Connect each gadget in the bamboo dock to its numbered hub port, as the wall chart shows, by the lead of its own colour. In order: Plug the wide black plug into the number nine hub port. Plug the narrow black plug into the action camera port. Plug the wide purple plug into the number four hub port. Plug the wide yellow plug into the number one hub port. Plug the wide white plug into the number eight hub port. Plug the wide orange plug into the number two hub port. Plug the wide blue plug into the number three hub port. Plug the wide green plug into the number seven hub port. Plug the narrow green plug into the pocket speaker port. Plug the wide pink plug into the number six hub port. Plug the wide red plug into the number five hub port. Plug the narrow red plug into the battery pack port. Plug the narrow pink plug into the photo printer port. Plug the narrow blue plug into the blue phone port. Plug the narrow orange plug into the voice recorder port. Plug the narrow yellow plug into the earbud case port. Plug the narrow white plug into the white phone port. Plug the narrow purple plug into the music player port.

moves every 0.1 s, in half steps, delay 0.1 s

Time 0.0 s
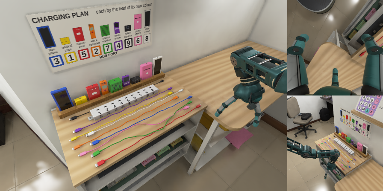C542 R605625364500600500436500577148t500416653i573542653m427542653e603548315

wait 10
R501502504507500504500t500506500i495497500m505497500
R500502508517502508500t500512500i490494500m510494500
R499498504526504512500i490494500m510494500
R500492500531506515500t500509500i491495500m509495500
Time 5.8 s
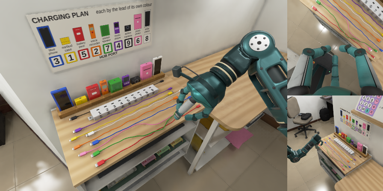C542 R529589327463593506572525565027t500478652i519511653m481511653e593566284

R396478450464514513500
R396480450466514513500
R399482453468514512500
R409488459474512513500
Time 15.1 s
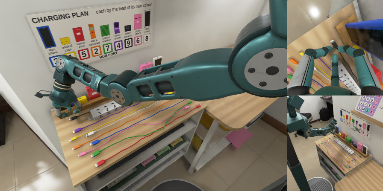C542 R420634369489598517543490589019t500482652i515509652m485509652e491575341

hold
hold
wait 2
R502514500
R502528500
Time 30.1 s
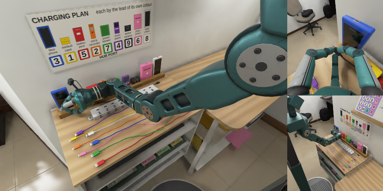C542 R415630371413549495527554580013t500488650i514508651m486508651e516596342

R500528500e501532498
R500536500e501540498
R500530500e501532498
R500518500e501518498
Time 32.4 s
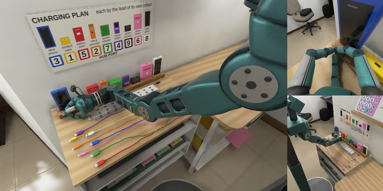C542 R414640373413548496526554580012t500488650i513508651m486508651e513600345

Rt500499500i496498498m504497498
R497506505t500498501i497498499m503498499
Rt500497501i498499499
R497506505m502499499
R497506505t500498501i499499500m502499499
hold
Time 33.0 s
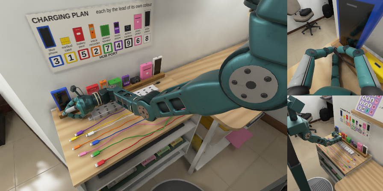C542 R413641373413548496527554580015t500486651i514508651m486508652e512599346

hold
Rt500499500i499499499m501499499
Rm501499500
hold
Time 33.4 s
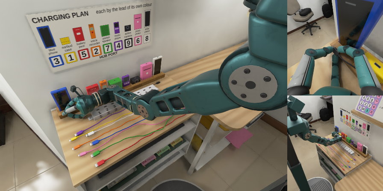C542 R413641374413548496527554579016t500484651i515508651m486508651e512598346

hold
Rt500504498i494496497m506496497
Rt500513494i483490490m518490489
Rt500522487i472484479m529484478
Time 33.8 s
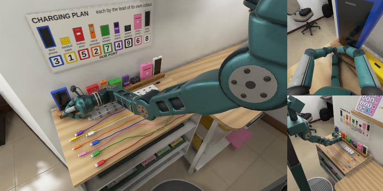C542 R413641374413549496527554579015t500486650i514508651m486508652e512598346

Rt500521486i468482474m532482474
Rt500512492
Rt500509495m531482474
Rt500507497i468482474m532482474
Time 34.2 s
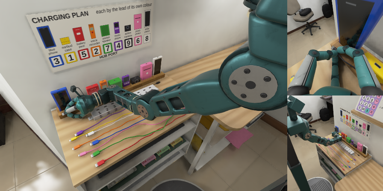C542 R413641373413548496527554580004t500499643i513507650m488507651e512598346

Ri468482474m532482474
Rm532482473
R500500500i468483473m532483473
R501498498t500506496i467483473m532483473
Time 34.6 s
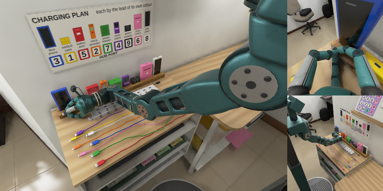C542 R413641373413548496527555580004t500499644i513507651m488507651e512598346

R503496497i467483473m532483473
R505492495i467483473m533483473
R504492493i467483473m533483473
R502494493t500505497i467483473m533484473
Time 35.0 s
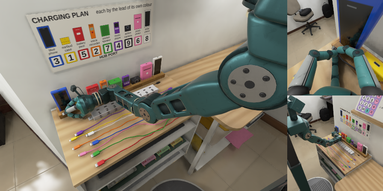C542 R414640373413549496527554579004t500499644i513507650m488507651e513601345

Ri467484473m533484473
R500498500i467484473m533484473
Ri466484472m533484472
Ri466484472m534484472
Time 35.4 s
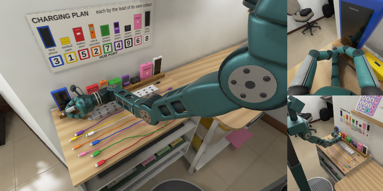C542 R414639372413549496527554579004t500499644i513507650m488507651e514602344

R502500500i466484472m534484472
Ri466484472m534485472
Rt500504498i466485472m534485472
Ri466485472m534485472
R502498500i465485472m534485472
R512490499i465485472m534485472
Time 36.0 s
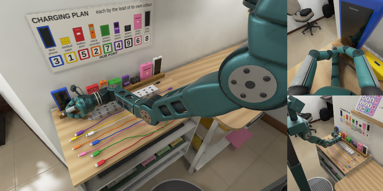C542 R414639372413549496527554579004t500499644i513507650m488507651e514602343

R527484499i465485471m535485471
R543482508t500503498i465485471m535485471
R553484515t500503499i465485471m535485471
R555488521i465485471m535485471
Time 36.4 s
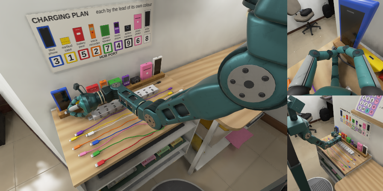C542 R421636373413549497527554580004t500499644i513507650m488507651e521607341

R549490521i465485471m535485471
R537494517t500503499i464485471m535485471
R523496511t500502499i464485470m535485470
R512498505i464485470m536485470
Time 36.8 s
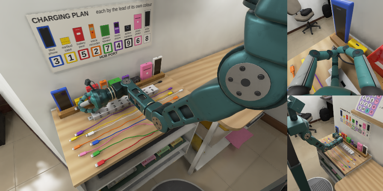C542 R430634377413549496527554580004t500499645i513507650m488507651e526609341

Ri464485470m536485470
Ri465485471m535486471
Rt500502500i465486471m535486471
R500498500t500501500i464485471m535486471
R500488500i464485470m536486470e499488502
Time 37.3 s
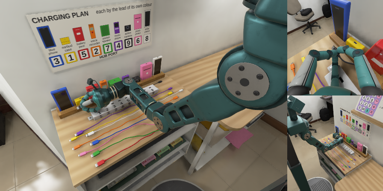C542 R432634377413549496527554579004t500498645i513507650m488507651e526609341

R500474500i464485470m536486470e499472502
R500462500i464486470m536486470e499460502
R500452500i464486471m535486471e500458500
R500446500t500500501i464486471m536486471e500458500
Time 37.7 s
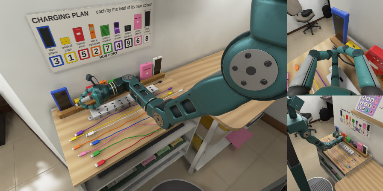C542 R432627377413549496527554579004t500498645i513507650m488507650e526604341

R500452500i464486470m536486470e500458500
R500458500i464486470m536486470e500458500
R500458500i464486470m536486470e500458500
R500458500i464486470m536487470e500458500
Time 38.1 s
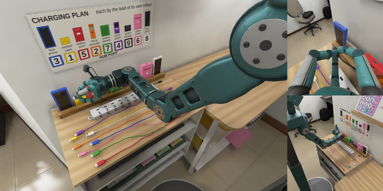C542 R432615377413549496527554579004t500498645i513507650m488507650e526592341

R502460500i464486470m536487470e500458500
R502460500i464486470m536487470e500458500
R500466500t500500501i464486470m536487471e499456502
R500482500t500499501i464487471m536487471e499468502
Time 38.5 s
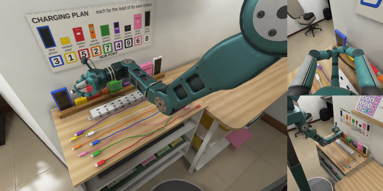C542 R432607377413549496527554580004t500498645i513507650m488507650e526585341

Ri464487470m536487471
Ri464487470m536487470
R500498500i464487471m536487471
Ri464487471m536487471
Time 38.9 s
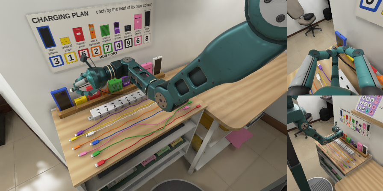C542 R432606377413549496527554579005t500497646i513507650m488507650e526581341

Ri464487471m536487471
R506494500504500499500i464487471m536487471
R519482501510500498500i464487471m536487471
R538472503517502496500t500499501i464487471m536487471
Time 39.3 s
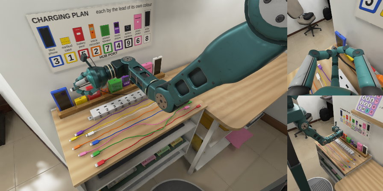C542 R433605377413549497527553581005t500497646i513507650m488507650e527582340

R561466505525504494500i464487471m536488471
R583466503531506492500i464487471m536488471
R604468502537508491500i464487471m536488471
R618476501538510488500i464487471m536488471
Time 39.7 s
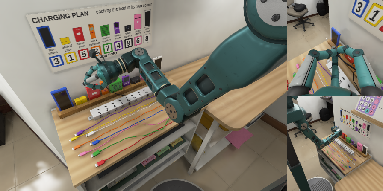C542 R448598379416553511533534588005t500497646i513507650m488507650e535587334

R624484499540512486500i464488471m536488471
R623490497540514486500i464488471m536488471
R625496497539516484500t500499501i464488471m536488471
R623500497538516480500i464488471m536488471
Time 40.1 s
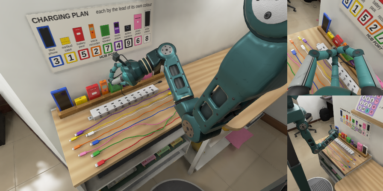C542 R475595379424554535544503590005t500497646i513507650m488507650e547592321

R623504497540516477500i464488471m536488471
R622508500543516473500i464488471m536488471
R621514504543514468500i464488471m536488471
R615520514542510462500i464488471m536488471
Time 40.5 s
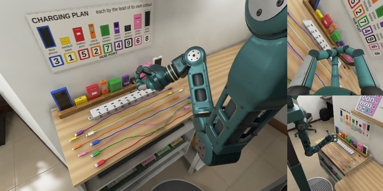C542 R503596379439552560551467580005t500496646i513507650m488507650e553594304

R602528526541504457500i464488471m536488471
R583538541536494454500i464488471m536488471
R562548558529484451500i464488471m536488471
R538554575520474449500t500499501i464488471m536488471
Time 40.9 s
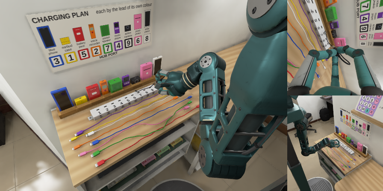C542 R524602386454549574534433566005t500496646i513507650m488507650e552593296

R513558590512468451500i464488471m536488471
R490560599505466453500i464488471m536488471
R468560601496464453500i464488471m536488471
R454558596489466457500i464488471m536488471
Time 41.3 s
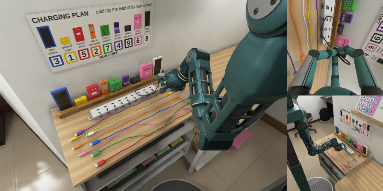C542 R526615406455559567492423563006t500496646i513507650m488507650e553593314

R452556580484472461500i464488471m536488471
R460552562483478465500i464488471m536488471
R471544540485486473500i463488471m536488471
R481532521489490480500i463488471m536488471
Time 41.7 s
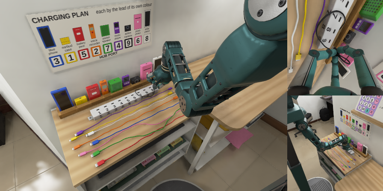C542 R517628421462577551460437566006t500496646i513507650m488507650e546587339

R490520509493494487500i463488471m536488471
R497510503497498495500i463488471m536488471
R499502502498500499500i463488471m536488471
Ri463488471m536489471
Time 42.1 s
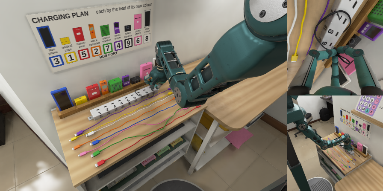C542 R515632423467583546452444567006t500496646i513507650m488507650e542583345

Rt500499501i463488471m536489471
Ri463488471m536489471
Ri463488471m536489471
Ri463488471m536489471
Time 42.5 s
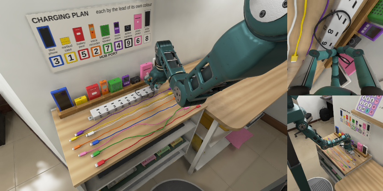C542 R515632423467583545453444568006t500496647i513507650m488507650e542583346

Ri463488471m536489471
Ri463488471m536489471
Ri463489471m536489471
Ri463489471m536489471
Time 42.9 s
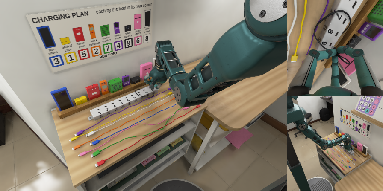C542 R515632423467583545453444568006t500495647i513507650m488507650e542583346

Ri463489471m536489471
Ri463489471m536489471
R500504500502500501500i463489471m536489471
R501510498505500503500i463489471m536489471
R501512498503500503500i463489471m536489471
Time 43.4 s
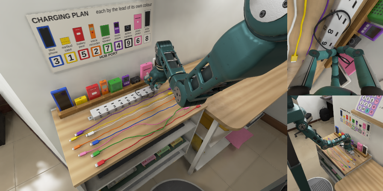C542 R515632423466582546453443567006t500495647i513507650m488507650e542583346

R500510500i463489471m536489471
R500508502i463489471m536489471
R500506500t500515489i468482475m532482475
R500506500
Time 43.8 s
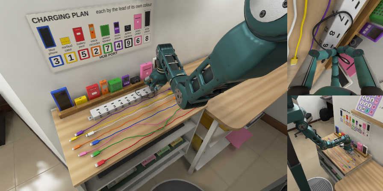C542 R515635423465581547454442567006t500495647i513507650m488507650e543584344

R500508500t500514490
R500506500t500511492
R500506500t500510493
hold
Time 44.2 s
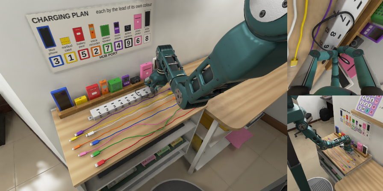C542 R515636423465581547454442567003t500500644i513507651m488507651e543584344

R500504498500500500500
hold
hold
R500510500
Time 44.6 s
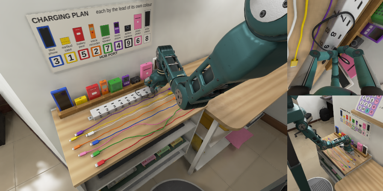C542 R515636423465581547454441566003t500500644i513507651m488507651e543584344

R500516500
R500518498
R500518498t500509494
R500518498
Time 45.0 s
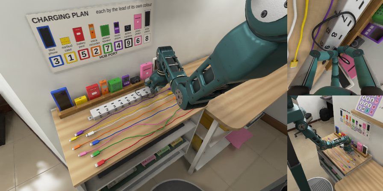C542 R515637423465580548454441566004t500501643i513507651m488507651e543584344

R500518498
hold
Rt500507496
hold
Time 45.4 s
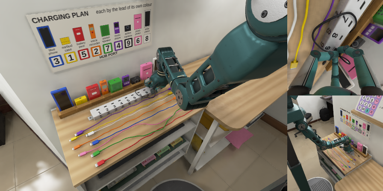C542 R515638423464580548454440566005t500502642i513507651m488507651e543584344

Rm532481474
Ri467481474
hold
R502514500
R501514498
R499514496
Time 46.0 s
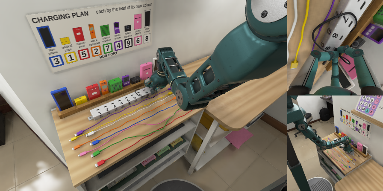C542 R515638423464580548454440566005t500503642i513507651m488507651e543584344

R497514497
hold
R497514497
hold
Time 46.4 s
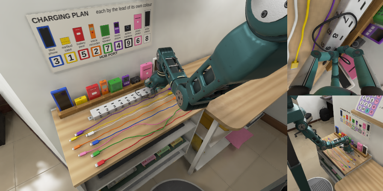C542 R515638423465580548454440566005t500503642i513507651m488507651e543584343

hold
R496514499
hold
R496514501
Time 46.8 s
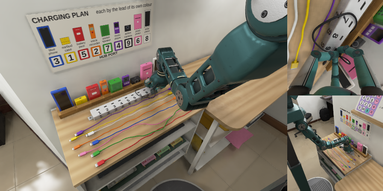C542 R515638423465580548454440566005t500503642i513507651m488507651e543584343

R499514502
hold
R500516502
hold
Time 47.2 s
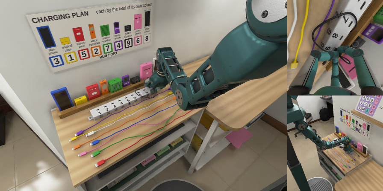C542 R515638423465580548454441566005t500503642i513507651m488507651e543584344

R502514500
hold
hold
R500516498
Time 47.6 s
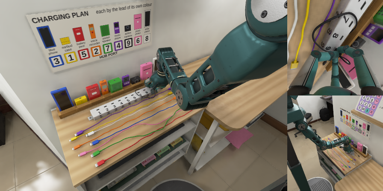C542 R515638423464580548454440566005t500504642i513507651m488507651e543584344

R499516496
R499516494
hold
R497516497
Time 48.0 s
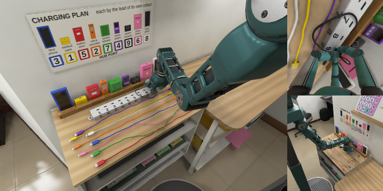C542 R515638423464580548454440566005t500504642i513507651m488507651e544584343

R495518497
hold
R496514499t500506496
hold
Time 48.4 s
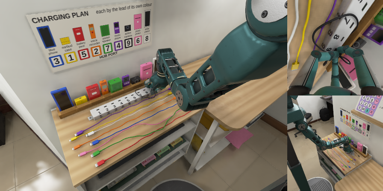C542 R515639423465580548454441566005t500504642i513507651m488507651e543584343

hold
R498512500
R499514502
Rm533481474
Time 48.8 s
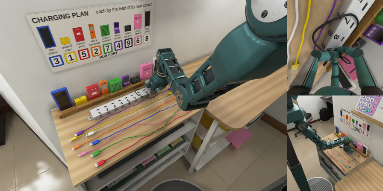C542 R515639423465580548454441566006t500504642i513507651m488507651e543584344

hold
R499508502
R497504503
R497502503
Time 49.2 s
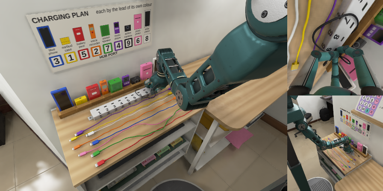C542 R515639423465581547454441566005t500504642i513507651m488507651e543584344

R497500503m533481473
hold
R499500502t500507495i467481473
hold
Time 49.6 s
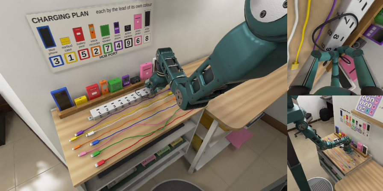C542 R515639423465581547454442567005t500504642i513507651m488507651e543584344

hold
Rt500504497i469482477m530482477
Rt500493503i482490489m518490489
Rt500481509i499499499m501499499
Rt500476510i505503501m495503501
R498500500i505503501m494503501
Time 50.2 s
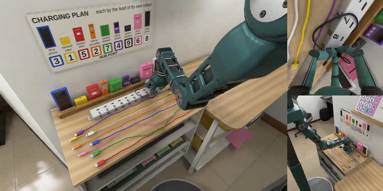C542 R515639423465581547454441567010t500492648i514508652m487508651e543584344

Rt500488504i505503501m494503501
Rt500489504i503501501m497502501
R501506498t500488504i501500500m499500500
Rt500487505
Rt500486505i499499500
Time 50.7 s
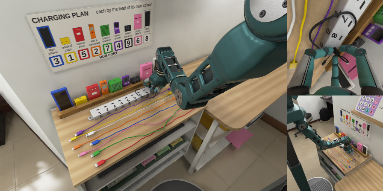C542 R515638424465581548454441566023t500485650i519511653m481511653e543584344

R506500490500500500500t500486505
R510488483503500503500t500485506
R518472475505500505500t500486505
R525454467508500506500
